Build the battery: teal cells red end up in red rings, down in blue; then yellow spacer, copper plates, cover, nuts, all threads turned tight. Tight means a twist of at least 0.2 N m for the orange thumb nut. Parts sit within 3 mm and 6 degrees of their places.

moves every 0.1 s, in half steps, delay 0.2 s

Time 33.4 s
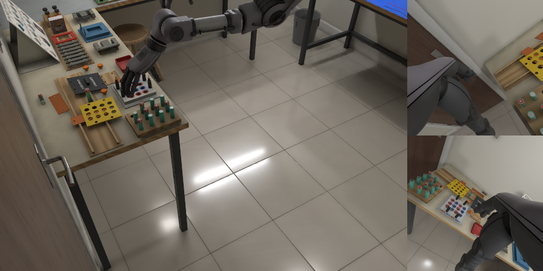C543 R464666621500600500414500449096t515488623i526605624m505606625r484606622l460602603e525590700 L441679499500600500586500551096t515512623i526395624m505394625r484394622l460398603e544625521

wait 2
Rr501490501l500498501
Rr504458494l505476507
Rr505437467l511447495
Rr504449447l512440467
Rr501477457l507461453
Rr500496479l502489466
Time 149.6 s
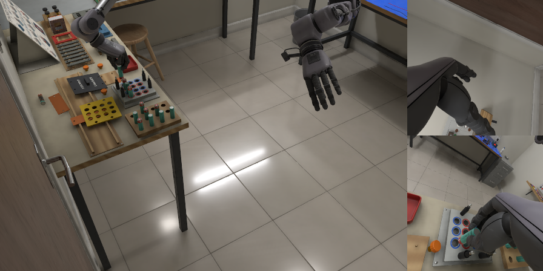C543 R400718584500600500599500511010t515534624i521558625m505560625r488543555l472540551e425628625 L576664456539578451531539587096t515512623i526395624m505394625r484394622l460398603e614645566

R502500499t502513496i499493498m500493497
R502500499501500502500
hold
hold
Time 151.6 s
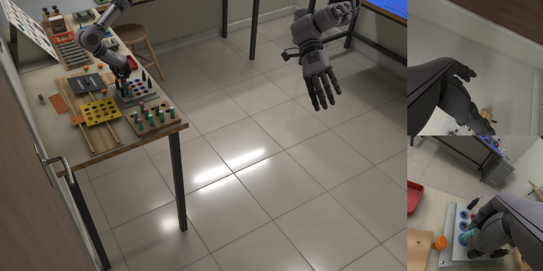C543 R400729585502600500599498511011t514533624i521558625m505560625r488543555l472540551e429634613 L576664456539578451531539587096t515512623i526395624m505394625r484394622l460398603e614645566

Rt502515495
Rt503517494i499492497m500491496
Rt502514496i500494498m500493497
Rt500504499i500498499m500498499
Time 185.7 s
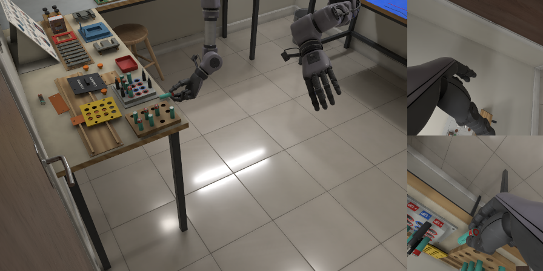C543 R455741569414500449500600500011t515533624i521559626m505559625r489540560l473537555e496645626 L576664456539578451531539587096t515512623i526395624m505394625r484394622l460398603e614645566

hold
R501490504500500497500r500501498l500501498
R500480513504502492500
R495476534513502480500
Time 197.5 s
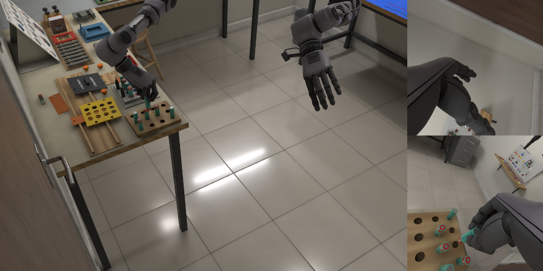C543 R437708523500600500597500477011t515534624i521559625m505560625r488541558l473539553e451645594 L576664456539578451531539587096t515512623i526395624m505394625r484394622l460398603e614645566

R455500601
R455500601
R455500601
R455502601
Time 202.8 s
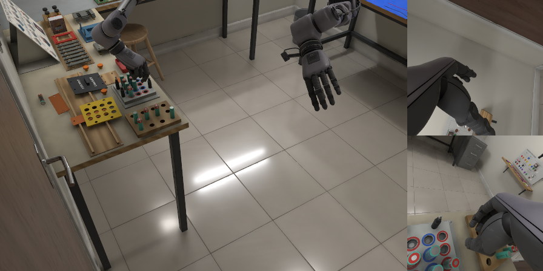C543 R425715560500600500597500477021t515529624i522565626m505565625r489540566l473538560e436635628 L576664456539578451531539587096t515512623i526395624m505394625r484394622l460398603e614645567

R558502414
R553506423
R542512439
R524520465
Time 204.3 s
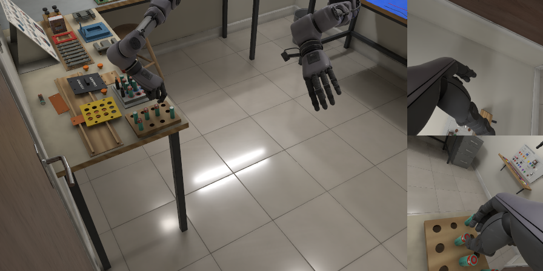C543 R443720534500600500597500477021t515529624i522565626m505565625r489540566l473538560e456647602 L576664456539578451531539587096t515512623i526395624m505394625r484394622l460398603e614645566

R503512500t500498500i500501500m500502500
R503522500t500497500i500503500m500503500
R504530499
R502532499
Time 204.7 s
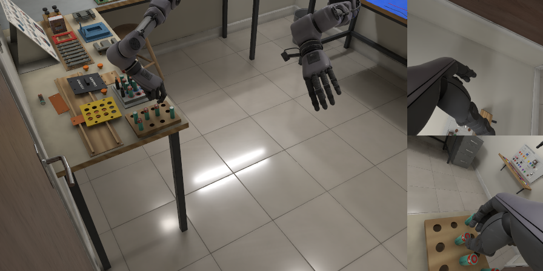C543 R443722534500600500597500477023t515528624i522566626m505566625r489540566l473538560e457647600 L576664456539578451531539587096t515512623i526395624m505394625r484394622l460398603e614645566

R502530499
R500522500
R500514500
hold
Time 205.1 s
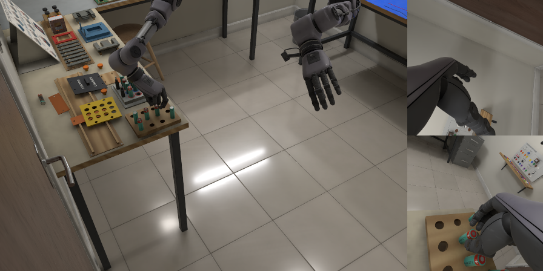C543 R444729534501600500597499477027t515526624i522568626m505568625r489540566l473538560e457647597 L576664456539578451531539587096t515512623i526395624m505394625r484394622l460398603e614645566

hold
hold
Rt500502500i500497500m500499500
Rt500506500i499494500m500495500
hold
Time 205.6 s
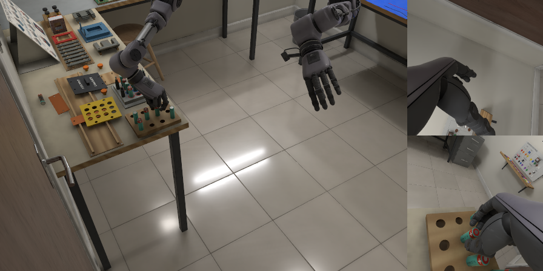C543 R444730534500600500597500477027t515526624i522568626m505568625r489540566l473538560e457647597 L576664456539578451531539587096t515512623i526395624m505394625r484394622l460398603e614645566

Rt500505500i499494500m500495500
Rt500504500i499494500m500495500
Rt500504500i499494500m500495500
Rt500499500i500498499m500498500
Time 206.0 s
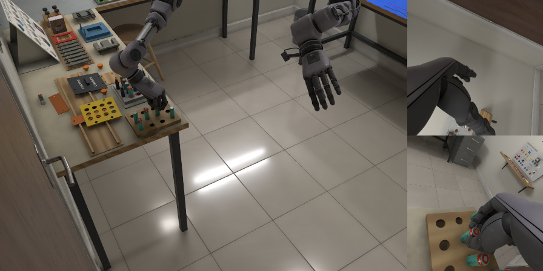C543 R444730534500600500597500477015t515532624i522561626m505562625r489540566l473538560e457647597 L576664456539578451531539587096t515512623i526395624m505394625r484394622l460398603e614645566

Rt500505498i500497498m500499499
Rt501510497i500496498m500498498r500501498l500500498
Rt501514496i500494498m500496498r500500497
R500498500t501512497r500500497l500500497
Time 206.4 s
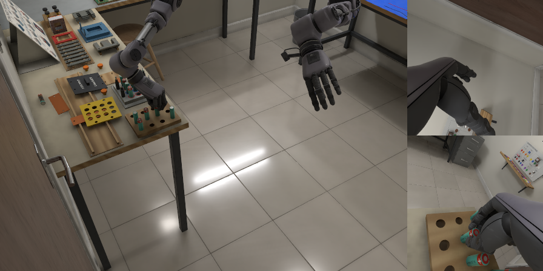C543 R444730534500600500597500477012t515533624i521559625m505560625r489540565l473538559e457647597 L576664456539578451531539587096t515512623i526395624m505394625r484394622l460398603e614645566

R500488500m500495498r500500497
R500476500t501510497r500500497l500500498
R500458500l500500498
R498442501r500501497l500500498
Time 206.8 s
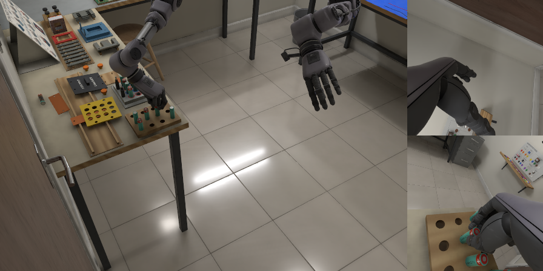C543 R444728534500600500597500477011t515534624i522559625m505561625r489540562l473538556e457647597 L576664456539578451531539587096t515512623i526395624m505394625r484394622l460398603e614645566

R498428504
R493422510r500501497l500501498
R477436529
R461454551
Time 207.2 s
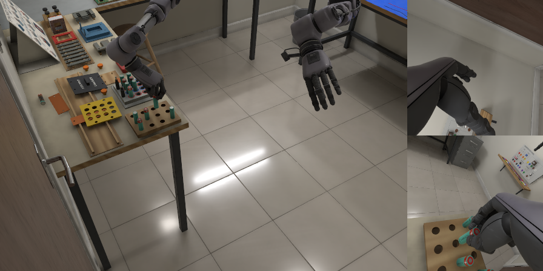C543 R443712535500600500597500477011t515534624i521559625m505561625r488541558l473538554e455646606 L576664456539578451531539587096t515512623i526395624m505394625r484394622l460398603e614645566

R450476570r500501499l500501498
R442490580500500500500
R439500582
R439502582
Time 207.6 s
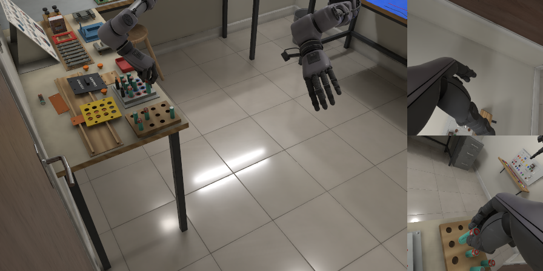C543 R433706549500600500597500477011t515534624i521559625m505561625r488542556l472540552e441640622 L576664456539578451531539587096t515512623i526395624m505394625r484394622l460398603e614645566

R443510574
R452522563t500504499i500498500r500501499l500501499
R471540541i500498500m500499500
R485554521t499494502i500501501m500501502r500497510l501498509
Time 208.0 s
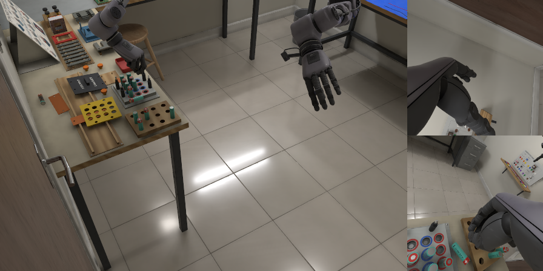C543 R422707563500600500597500477000t516542622i521554624m505556623r488542556l472540551e431630632 L575664456539578451531539587096t515512623i526395624m505394625r484394622l460398603e614645566

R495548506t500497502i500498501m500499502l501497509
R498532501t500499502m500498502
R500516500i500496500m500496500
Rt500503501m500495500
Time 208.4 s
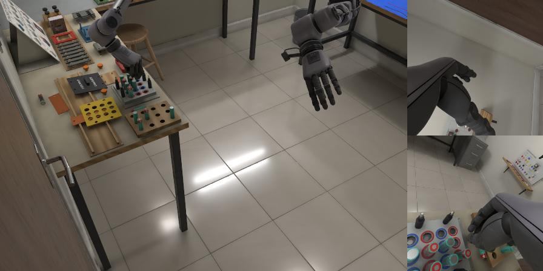C543 R419718568500600500597500477000t515539624i521553625m505555625r489540565l473537559e433632629 L576664456539578451531539587096t515512623i526395624m505394625r484394622l460398603e614645566

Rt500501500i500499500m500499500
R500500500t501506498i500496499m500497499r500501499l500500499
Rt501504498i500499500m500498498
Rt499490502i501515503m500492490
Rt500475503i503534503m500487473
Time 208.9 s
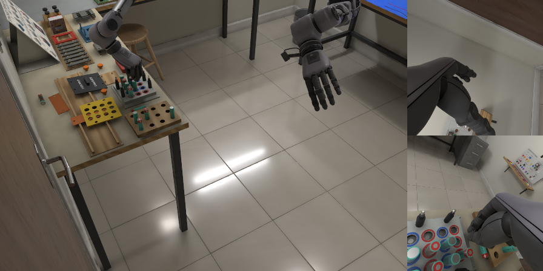C543 R419718568500600500597500477000t515541624i521552626m505551625r489540565l473537559e433633629 L576664456539578451531539587096t515512623i526395624m505394625r484394622l460398603e614645566

Rt498461502i505547499m500492459r500500501l500500501
Rt500457497m500501462
Ri502521496m500505478
Rt501483496
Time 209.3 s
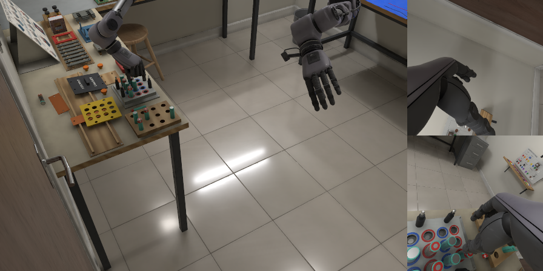C543 R419718568500600500597500477039t514511627i524591628m505539589r489540565l473537559e433633629 L576664456539578451531539587096t515512623i526395624m505394625r484394622l460398603e614645566

Rm500501498
hold
Ri500501500
hold
Rt500503501
R500500497500508500500t500509502i500497501
R501500494500518500500t500512502i499494501
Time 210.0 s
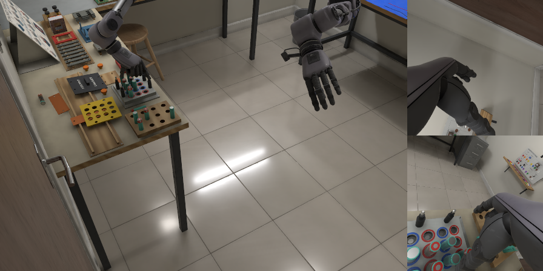C543 R419718568500600500597500477072t515488623i526604625m505543574r489540566l473537559e433633629 L576664456539578451531539587096t515512623i526395624m505394625r484394622l460398603e614645566

R500498490500536500500t500512500i499491500
R501498484500558500500t500503500i499491500
R503498480500570500500t500502500
R505498479499572498500t500502500i500503500
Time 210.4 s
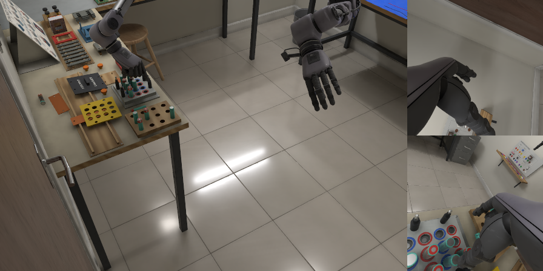C543 R419718566500600500593500463056t515500625i525597627m505544574r489540566l473537559e433632632 L576664456539578451531539587096t515512623i526395624m505394625r484394622l460398603e614645566

R505496476497576500500t500509500i500499501m500500498r500500499l500500499
R503498478498576501500t500499500i500500499m500500499r500499500l500501500
R503498478500576500500t500499500i500499499m500500501l500500501
R505498476500576500500t500498500i500500499m500500501r500500501l500500501
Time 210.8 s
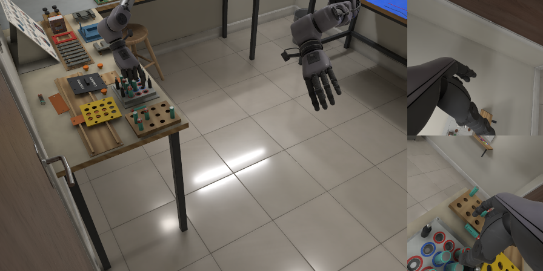C543 R419718561500600500555500416048t515505625i525593627m505544573r489540565l473537559e437629643 L575664456539578451531539587096t515512623i526395624m505394625r484394622l460398603e614645566

R505498476498574501500t500499500
R505498476498574501500t500504500i499495500m500500499r500500499l500500499
R505498476500576503500t500499500i500498500m500500499r500500499
R503498478500574503500t500501500i500498500r500500499
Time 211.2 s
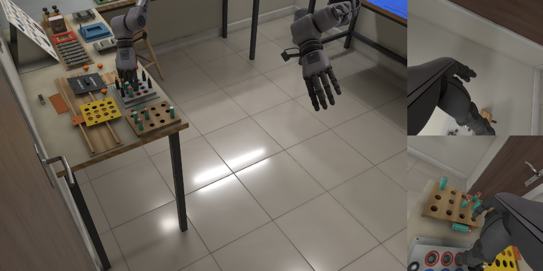C543 R420717556501600500500500400051t515503625i525592626m505544574r489540566l473538560e452635646 L575664456539578451531539587096t515512623i526395624m505394625r484394622l460398603e614645566

R505498476500576503500t500505500i499493500m500500499r500500499l500500499
R503498478500576503500t500500499i500499500m500500501r500500501l500500501
R505500476500576503500i500501500l500500501
R503502478501574502500t500497500
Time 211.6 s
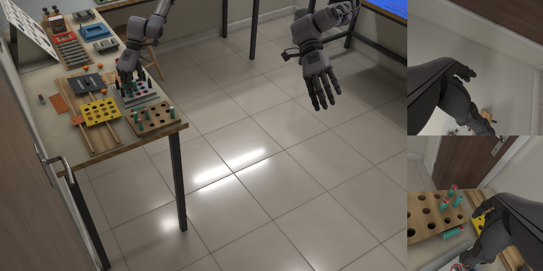C543 R421717551501600500446500416044t515506625i524586626m505544573r489540565l473538559e469642639 L575664456539578451531539587096t515512623i526395624m505394625r484394622l460398603e614645566

R503514478501568502500i500502500
R503532480501556502500
R502550489501536502500
R500558497501516502500
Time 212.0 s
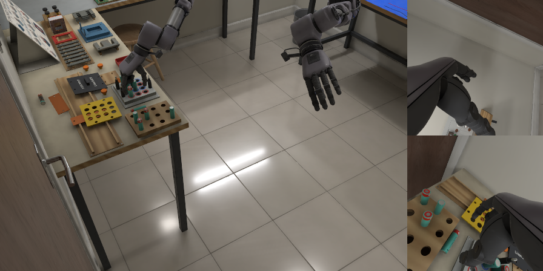C543 R422719547500600499412500453048t515503625i524589626m505544574r489540566l473538560e479647626 L576664456539578451531539587096t515512623i526395624m505394625r484394622l460398603e614645567

R500552500
R500540500
R500522500
R500508500
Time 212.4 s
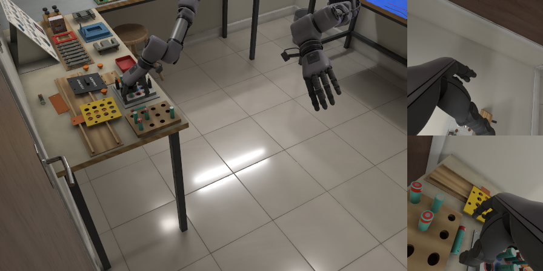C543 R422730546500600500407500464048t515504625i524589626m505544574r489540566l473538560e479649620 L576664456539578451531539587096t515512623i526395624m505394625r484394622l460398603e614645566

hold
R500500500
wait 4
R501500502
hold
hold
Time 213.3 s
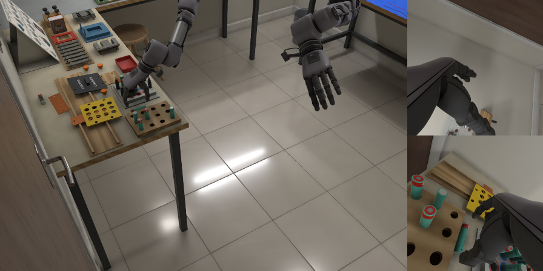C543 R422732546500600500407499464048t515504625i524589626m505544574r489540566l473538560e479649620 L576664456539578451531539587096t515512623i526395624m505394625r484394622l460398603e614645566

hold
R499508498
R498518497t500502500i500496500m500500499l500500499
R498526497t500499500i500499500m500500499
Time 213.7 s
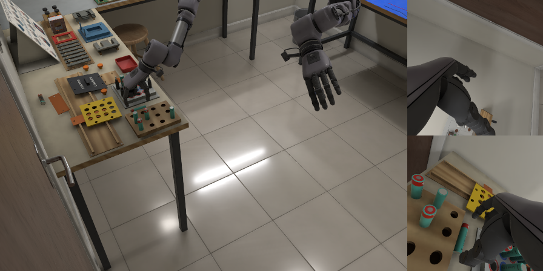C543 R422732546499600500407499464048t515504625i524589626m505544574r489540566l473538560e479649620 L576664456539578451531539587096t515512623i526395624m505394625r484394622l460398603e614645566

R499526498t500501500i500498500
R499524498500498500500t500499500i500502500m500500501
R499522498m500500501l500500501
R500520500
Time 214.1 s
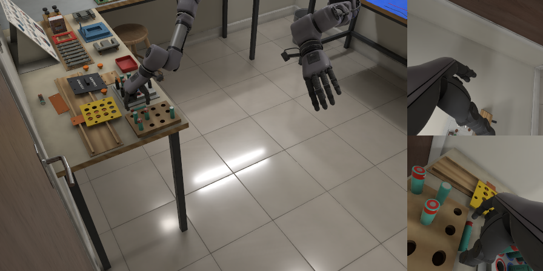C543 R421738545500600500407500464047t515504625i524587626m505544574r489540566l473538559e478649617 L576664456539578451531539587096t515512623i526395624m505394625r484394622l460398603e614645566

R500516500
R500508500
hold
hold
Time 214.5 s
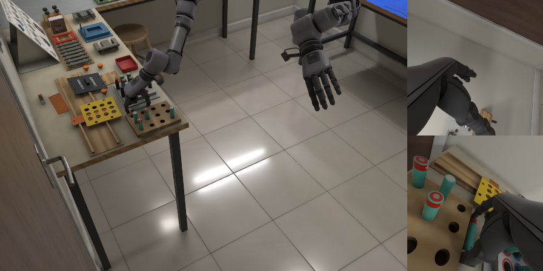C543 R421742545500600500407500463048t515504625i524589626m505544574r489540566l473538560e477649615 L576664456539578451531539587096t515512623i526395624m505394625r484394622l460398603e614645566

Ri500499500
Rt500503500i499496500
hold
Ri499496500
Rt500503500i500496500
Ri500495500
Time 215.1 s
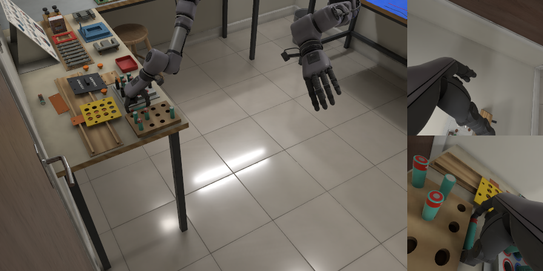C543 R421742545500600500407500463044t515506625i524585626m505544574r489540566l473538560e477649615 L576664456539578451531539587096t515512623i526395624m505394625r484394622l460398603e614645566

Rt500498500i500500499
Rt501503500i500496500m500500499r500500499l500500499
Rt501508500i500492500m500500497r500500497l500500497
Rt500511500i499489500
Ri499490499m500500497r500500497
Rt500512500i499489499m500500497r500500497l500500498
Rt502512500m500500497l500500498
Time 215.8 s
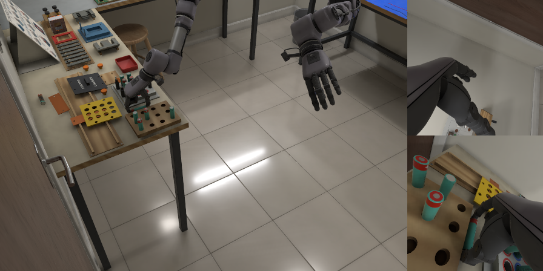C543 R421742545500600500407500463042t515506625i524582626m505544572r489540564l473538557e477649615 L576664456539578451531539587096t515512623i526395624m505394625r484394622l460398603e614645566

Rm500500497r500500497l500500498
Rm500500497r500501497l500500498
R500494500
R500486500m500500497r500501497l500501498
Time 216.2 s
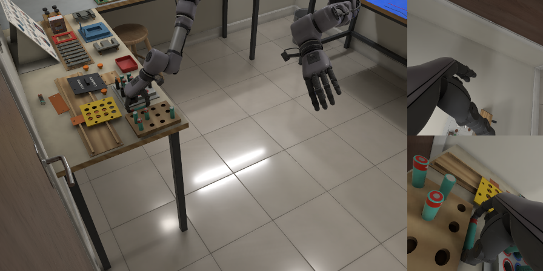C543 R421742545500600500407500463041t514507625i524581626m505544568r489540560l473538555e477649615 L576664456539578451531539587096t515512623i526395624m505394625r484394622l460398603e614645566

R502478503500496500500
R503468508500488500500m500500497r500501498l500501498
R508456517500474500500
R513450520500462500500
